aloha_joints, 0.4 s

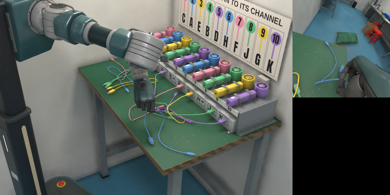R joints 86 86 -124 130 -123 96 6, 267 -402 90, 17 -6 -98, -65 -76 -7, 0, tips 17 41 106, 19 50 107, 6 45 63, -10 43 55, -22 42 50. Torso joints 757. Base. Camera -606 -1108 892, 64 54 -55, 64 -76 0
[1.507, 1.503, -2.160, 2.271, -2.152, 1.679, 0.109, 0.00, 0.017, 0.041, 0.106, 0.019, 0.050, 0.107, 0.006, 0.045, 0.063, -0.010, 0.043, 0.055, -0.022, 0.042, 0.050, 0.757, 0.000, 0.000, 0.000]

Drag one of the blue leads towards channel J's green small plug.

[1.413, 1.322, -2.179, 2.191, -2.130, 1.597, 0.241, 0.00, 0.019, 0.050, 0.101, 0.022, 0.041, 0.101, 0.006, 0.045, 0.063, -0.010, 0.044, 0.055, -0.022, 0.042, 0.050, 0.757, 0.000, 0.000, 0.000]
